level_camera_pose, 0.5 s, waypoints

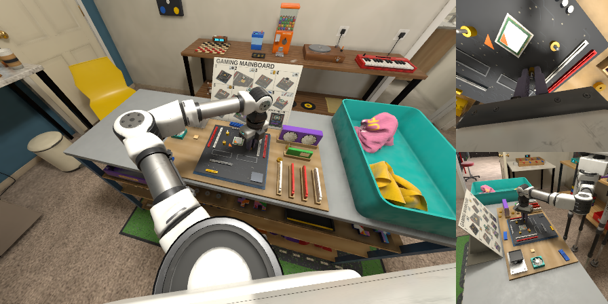R 99 498 441, -1 100 0, 81 1 58, 12. Base. Camera 1369, 0 77 63, 100 0 0
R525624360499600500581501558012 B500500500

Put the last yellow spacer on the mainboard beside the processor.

R525624360499600500581501558027
